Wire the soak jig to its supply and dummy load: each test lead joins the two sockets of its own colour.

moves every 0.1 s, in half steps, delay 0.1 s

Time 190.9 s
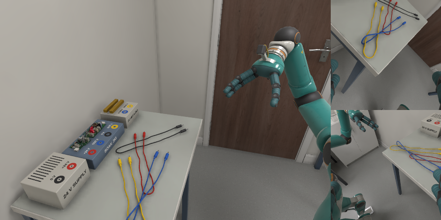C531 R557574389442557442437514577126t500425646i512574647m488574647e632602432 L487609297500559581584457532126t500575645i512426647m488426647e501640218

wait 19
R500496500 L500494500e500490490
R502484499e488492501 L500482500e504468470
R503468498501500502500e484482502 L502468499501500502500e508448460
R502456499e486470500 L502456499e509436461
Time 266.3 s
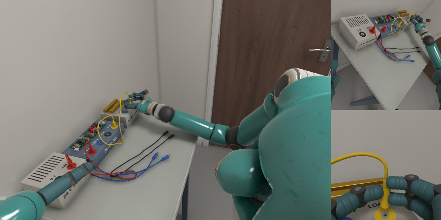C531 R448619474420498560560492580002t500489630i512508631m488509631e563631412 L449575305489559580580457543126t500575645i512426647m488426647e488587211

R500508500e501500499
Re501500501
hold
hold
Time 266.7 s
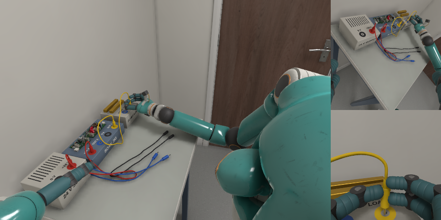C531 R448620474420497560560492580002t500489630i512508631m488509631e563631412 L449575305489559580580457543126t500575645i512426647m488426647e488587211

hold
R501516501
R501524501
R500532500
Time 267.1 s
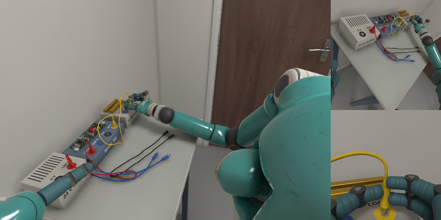C531 R448620474420497559559492580002t500489630i512508631m488509631e563632411 L449575305489559580580457543126t500575645i512426647m488426647e488587211

R500538500
R501542501
R503546503
hold
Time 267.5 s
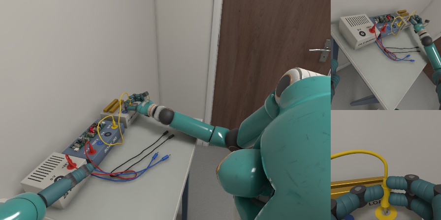C531 R448620473419495559559491580002t500489630i512508631m488509631e562632410 L449575305489559580580457543126t500575645i512426647m488426647e489587211

hold
hold
hold
hold
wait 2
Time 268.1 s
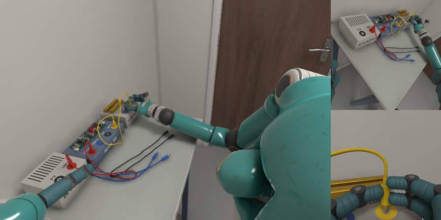C531 R448621473419496559559491580002t500489630i512508631m488509631e562632410 L449575305489559580580457543126t500575645i512426647m488426647e488588211

hold
R501544504
R501546504
R501548504
R501550504
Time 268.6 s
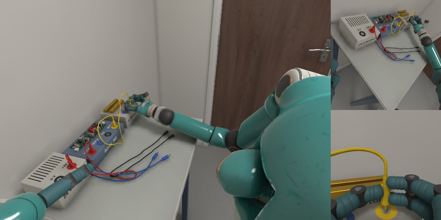C531 R448621473419495559559491580002t500489630i512508631m488509631e562632409 L449575305489559580580457543126t500575645i512426647m488426647e488588211

hold
hold
R501552504
R501556504
R501558504
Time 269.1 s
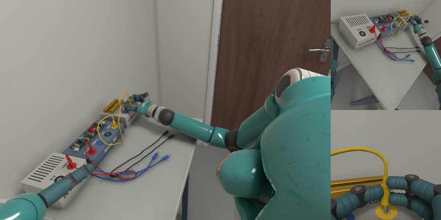C531 R448621473419495559559491580002t500489630i512508631m488509631e561632409 L449575305489559580580457543126t500575645i512426647m488426647e488588211

hold
R503558503
hold
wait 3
R504540504
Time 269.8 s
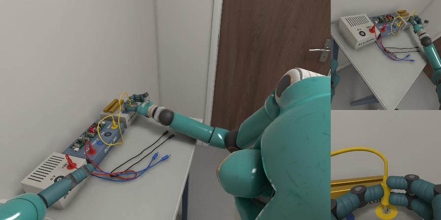C531 R448621473419495559559491580002t500489630i512509632m488510631e561632408 L449575305489559580580457542126t500575645i512426647m488426647e488588211

R504526504
R501514504
R501508504e505498503
R501506501e503498500
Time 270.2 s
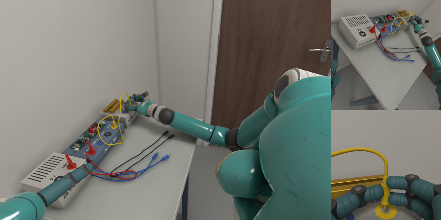C531 R448621474420497559559491580002t500489630i512509631m488509631e563632411 L449575305489559580580457543126t500575645i512426647m488426647e488588211

Re500500494
hold
hold
hold
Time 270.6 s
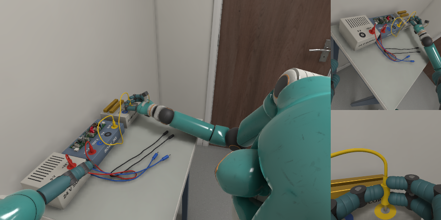C531 R448621474420498560560492580002t500489630i512508631m488509631e563632411 L449574305489559580580458543126t500575645i512426647m488426647e488587211

hold
R500508500
R501512501
R503514500
hold
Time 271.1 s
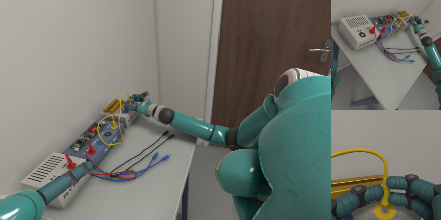C531 R448621474420497560560492580002t500489630i512508631m488509631e563632411 L449575305489559580580457543126t500575645i512426647m488426647e488587211

hold
hold
hold
hold
R503508500
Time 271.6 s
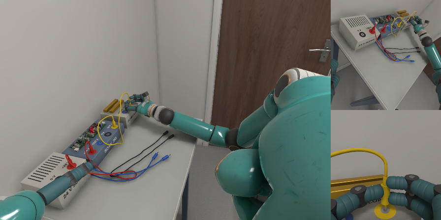C531 R448621474420497559559492580002t500489630i512509631m488509631e563632410 L449575305489559580580457543126t500575645i512426647m488426647e488587211

R503498500500500500500
R501494501501500504500
R499496501501500510500
hold
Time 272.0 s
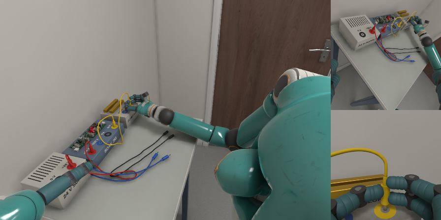C531 R448621474420496560560493580002t500489630i512508631m488509632e562632410 L448575305489559580580457543126t500575645i512426647m488426647e488587211

R499506499
R500508500
R500510500
R500514500
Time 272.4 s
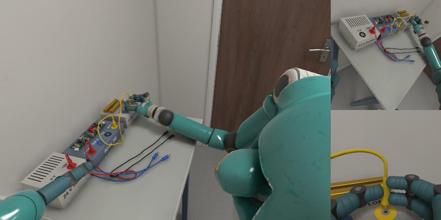C531 R448621474420493559560494580002t500489630i512508631m488509631e561633407 L449575305489559580580457543126t500575645i512426647m488426647e488587211

R500518500
hold
R499508501
hold
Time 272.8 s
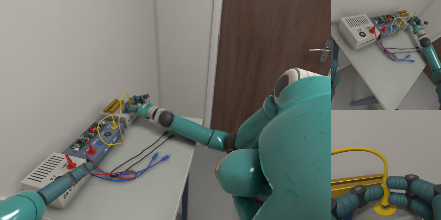C531 R448623474420493559560494580002t500489630i512509631m488509631e560634405 L449575305489559580580457543126t500575645i512426647m488426647e488587211

hold
R499510501
R499514501
R499516499
R499518501i500481487m500478485
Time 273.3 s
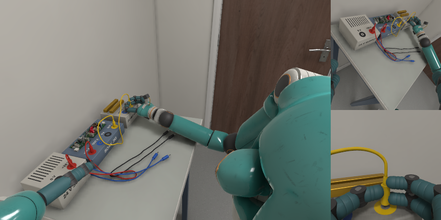C531 R448623474420493559560494580002t500489630i512509631m488509631e560634405 L449575305489559580580457543126t500575645i512426647m488426647e488587211

R499516501
hold
hold
R500510500t500518486i500485491m500482489
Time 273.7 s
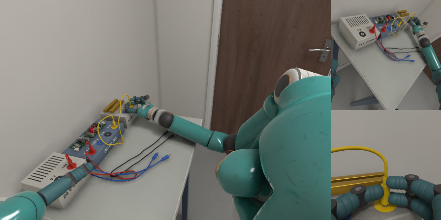C531 R448624474420493559560494580002t500489630i512509631m488509631e560634404 L449575305489559580580457543126t500575645i512426647m488426647e488587211

R501508499t500507496i500494497m500493497
Rt500499500i500501500m500501500
R500506500t500498500i500502500m500502500
Rt500497500i500504500m500502500
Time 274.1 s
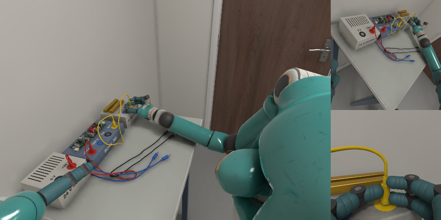C531 R448624474420493559560494580004t500489630i512509632m488510632e560634404 L449575305489559580580457543126t500575645i512426647m488426647e488587211

R499502501t500496499i500504499m500503499
R499498501490502498500t500492499i500509499m500507498
R499496501482500498500t500495499i500509499m500507498e520484546
R500496500486500496500i500505500m500505499
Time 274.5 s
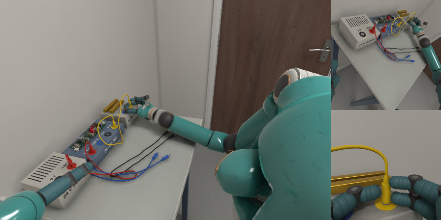C531 R448624474420494560560495580010t500485630i512512631m488513632e560634406 L449575305489559580580457543126t500575645i512426647m488426647e488587211

R500500500i500501500m500501500
hold
hold
Rm500499500
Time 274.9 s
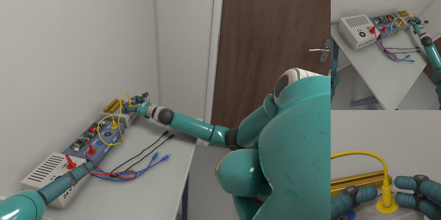C531 R448623474420500560560500580020t500481629i512518630m488519630e563632411 L449575305489559580580457543126t500575645i512426647m488426647e488587211

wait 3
R500498500
R500496500
hold
hold
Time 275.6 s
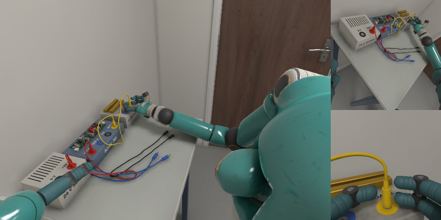C531 R448623474420500560560500580020t500481629i512518630m488518630e563632411 L449575305489559580580457543126t500575645i512426647m488426647e488587211

hold
R499500501t500505500i500495500m500495500
hold
Ri500495500
Rt500503500i500495500m500495500
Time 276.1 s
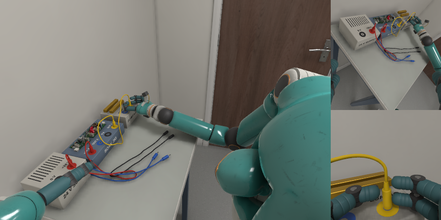C531 R447622474420500560560500580013t500484629i512515631m488515630e562631411 L449575305489559580580457543126t500575645i512426647m488426647e488587211

Rt500503500i500495500m500500501
Rt500503500i500495500m500501500
Rt500499500i500495500
Rt500499500i500499500m500499500
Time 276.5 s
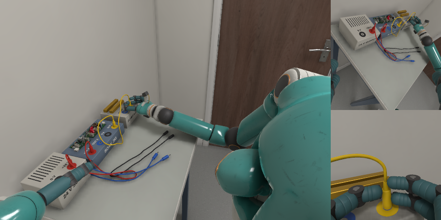C531 R447622474420500560560500580007t500487630i512509631m488514631e562631412 L449575305489559580580457543126t500575645i512426647m488426647e488587211

Rt500508495i500493496m500492496
Rt500517489i500487491m500485492
Rt500522483i500482487m500481488
Rt500521484m500481488
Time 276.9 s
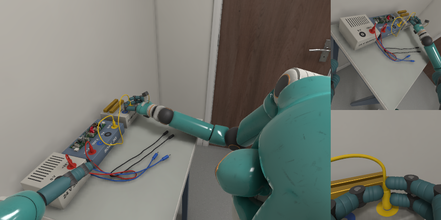C531 R447623474420500560560500580003t500489628i512508630m488511630e562631411 L449575305489559580580457543126t500575645i512426647m488426647e488587211

hold
Rt500521484
Ri500482488
Rm500481488
R500506500
R500512500
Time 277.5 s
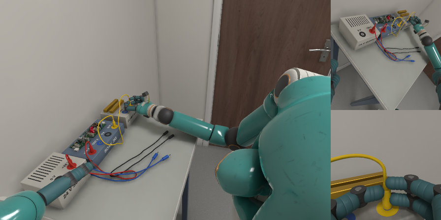C531 R447622474420500560560500580002t500490629i512508630m488511630e562631411 L449575305489559580580457543126t500575645i512426647m488426647e488587211

R500518500
R500524500
R500526500
R500528500
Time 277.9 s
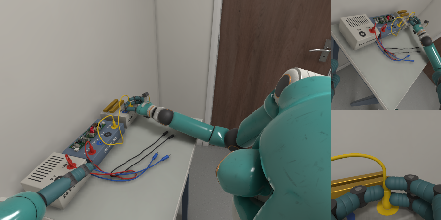C531 R447623474420499560560500580002t500490629i512508630m488511630e562632410 L449575305489559580580457543126t500575645i512426647m488426647e488587211

hold
R501528501496500498500
hold
hold
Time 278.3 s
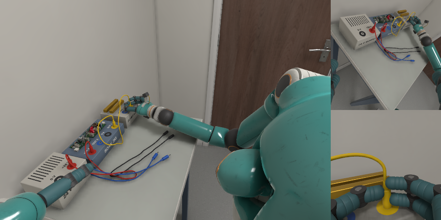C531 R447623474420499560560500580002t500490629i512508630m488511630e562632410 L449576305489559580580457543126t500575645i512426647m488426647e489588211

R500530500
R500534500
R500536500
hold
hold
